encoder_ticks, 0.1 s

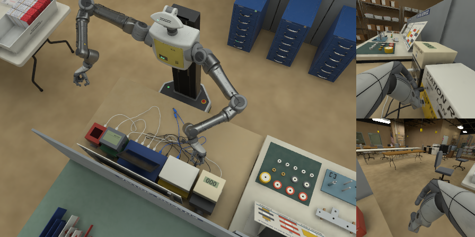R joints 117 105 -123 121 -127 54 -56, 555 -462 222, 46 26 -85, 50 -87 0, 10, tips 17 32 122, 18 70 123, 7 47 80, -11 43 71. L joints 46 70 -46 101 -152 88 -37, 684 468 110, 65 2 -76, 3 -100 0, 0, tips 18 -41 122, 19 -61 123, 7 -49 67, -11 -47 60. Torso joints 684. Base. Camera 1135 671 1838, -36 -23 -90, -45 89 -5
3374,3245,644,3429,608,2665,1410,10,17,32,122,18,70,123,7,47,80,-11,43,71,2573,2843,1524,3192,316,3053,1631,0,18,-41,122,19,-61,123,7,-49,67,-11,-47,60,684,0,0,2048

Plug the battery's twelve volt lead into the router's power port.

3374,3245,644,3429,608,2665,1410,10,17,32,122,18,69,123,7,47,80,-10,43,70,2579,2846,1523,3184,334,3049,1605,0,20,-59,114,23,-43,113,7,-49,67,-11,-47,59,684,0,0,2048
